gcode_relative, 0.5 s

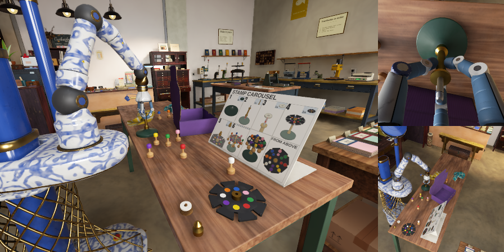R 306 307 930, -2 -3 -100, 25 97 -3, 11, tips 0 -14 145, 12 8 145, -11 7 145. Base. Camera 350 -720 1191, 20 93 -32, 97 -22 -4

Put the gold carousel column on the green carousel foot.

G91 G1 X0.6 Y-1.2 Z-0.3 A-0.1 B0.4 C-56.0 S0.0
